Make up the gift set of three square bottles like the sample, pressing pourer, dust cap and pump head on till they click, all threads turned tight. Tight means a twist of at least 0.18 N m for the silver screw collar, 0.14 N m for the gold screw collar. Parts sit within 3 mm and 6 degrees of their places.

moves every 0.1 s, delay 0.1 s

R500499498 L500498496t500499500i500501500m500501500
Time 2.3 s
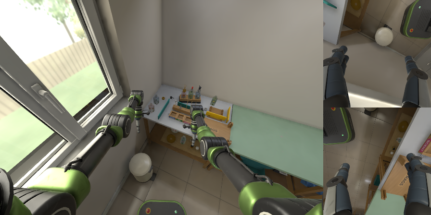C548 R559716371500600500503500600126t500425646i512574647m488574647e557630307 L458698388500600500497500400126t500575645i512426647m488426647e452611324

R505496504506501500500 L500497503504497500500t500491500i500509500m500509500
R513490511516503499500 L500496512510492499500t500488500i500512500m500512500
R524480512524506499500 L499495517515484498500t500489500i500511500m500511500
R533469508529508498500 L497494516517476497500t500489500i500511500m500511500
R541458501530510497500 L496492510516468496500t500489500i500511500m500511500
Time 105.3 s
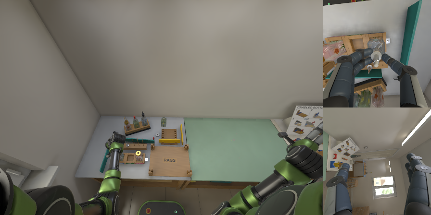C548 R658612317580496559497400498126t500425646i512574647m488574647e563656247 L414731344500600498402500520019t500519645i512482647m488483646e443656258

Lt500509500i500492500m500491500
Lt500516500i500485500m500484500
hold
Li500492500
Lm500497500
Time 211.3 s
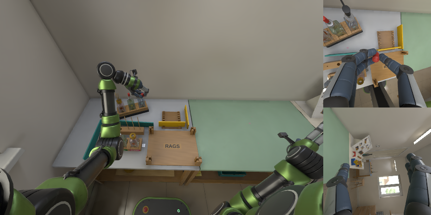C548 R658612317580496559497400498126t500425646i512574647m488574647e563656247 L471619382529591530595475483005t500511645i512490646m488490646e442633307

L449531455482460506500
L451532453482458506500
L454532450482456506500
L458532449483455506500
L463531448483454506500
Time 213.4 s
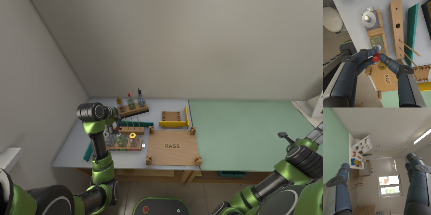C548 R658612317580496559497400498126t500425646i512574647m488574647e563656247 L436648344498600497536503593005t500511645i512490646m488490646e441653270

hold
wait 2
L500500499
L500501499
L500505499
L500510499
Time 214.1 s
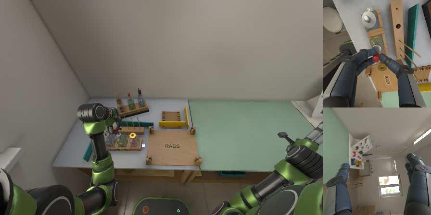C548 R658612317580496559497400498126t500425646i512574647m488574647e563656247 L436649344498600497536503593005t500511645i512490646m488490646e441653269

L500513499
L499514499501499500500
L499510499
hold
hold
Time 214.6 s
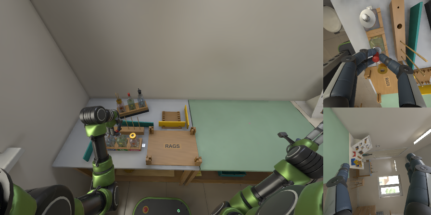C548 R658612317580496559497400498126t500425646i512574647m488574647e563656247 L436653344498600498536503593005t500511645i512490646m488490646e442654265

hold
hold
Lt500498499i500502499m500501500
Lt500501500i500501500m500501500
Lt500502500i500498500m500498500
Lt500503500i500497500m500497500
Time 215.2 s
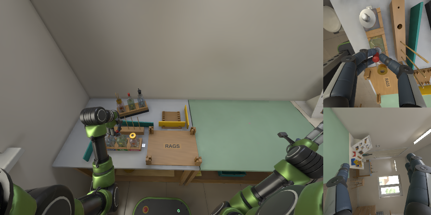C548 R658612317580496559497400498126t500425646i512574647m488574647e563656247 L436653344498600498535502594005t500512645i512490646m488489646e442655265

Lt500503500i500496500m500496500
Lt500507500i500492500m500492500
Lt500507500i500492500m500492500
L500499499
hold
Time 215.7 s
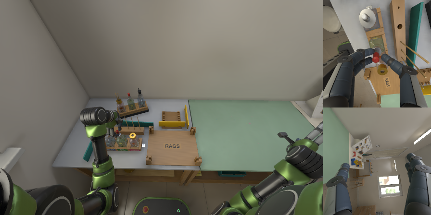C548 R658612317580496559497400498126t500425646i512574647m488574647e563656247 L436654344498600498535503594017t500518645i512484646m488483646e442655265

hold
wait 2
L500494499
L500486499
L499479497
L497477493500500499500
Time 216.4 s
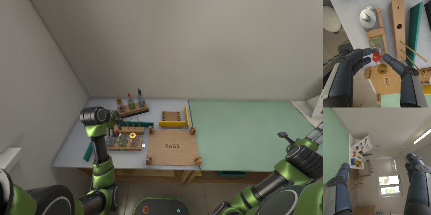C548 R658612317580496559497400498126t500425646i512574647m488574647e563656247 L436652344498600498535502594025t500522645i512479646m488479646e442654266

L495482487501500499500
L493488482501500498500
L494494481
L495497487501500499500
L498499493
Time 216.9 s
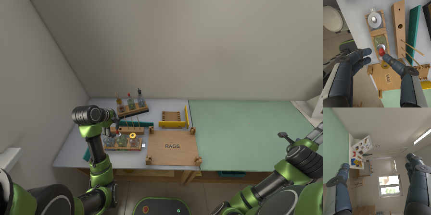C548 R658612317580496559497400498126t500425646i512574647m488574647e563656247 L435646340499600499535501594025t500522645i512479646m488479646e441654267

L499500497
hold
hold
hold
L499504499
L499509499500501499500
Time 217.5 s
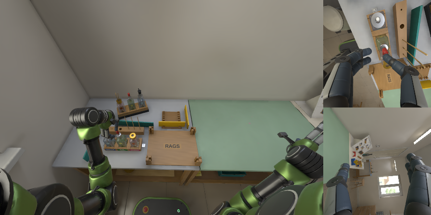C548 R658612317580496559497400498126t500425646i512574647m488574647e563656247 L434646338500600500535500594025t500522645i512479646m488479646e441654266

L498513499
L499514499
L499517499500500500500t500502501
L499519499
L498518498t500503502
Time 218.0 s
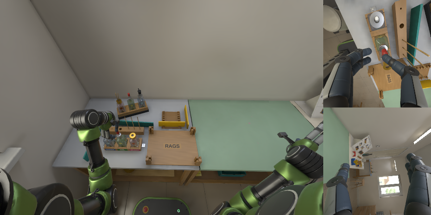C548 R658613318580496559497400498126t500425646i512574647m488574647e562656248 L434648339501600502536498593024t500520644i512479646m488479646e441655263

Lt500504503
Lt500505504
hold
Lt500506505
hold
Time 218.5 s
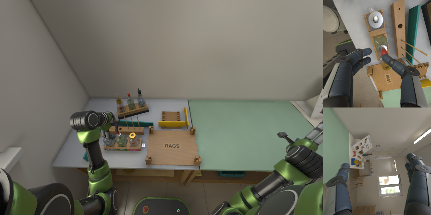C548 R658613318580496559497400497126t500425646i512574647m488574647e562656248 L434649339501600504536496593023t500520643i512479646m488479646e441655262

L498516498t500513505i500494500m500494500
L498507498t500516504i500493500m500493500
L497497499t500518504i500494500
L495488504t500518504
L491483512496498501500t500515503
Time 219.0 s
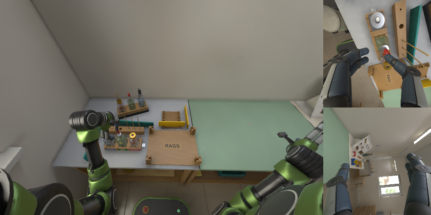C548 R658612318580496559497400497126t500425646i512574647m488574647e562656248 L434648339501600503536497593035t500526646i512474646m488473646e441655263

L483485524498495501500t500508501
L474491536499493500500t500494498
L466503546500491500500t500490497
L461512553500490500500
L459519556500489500500
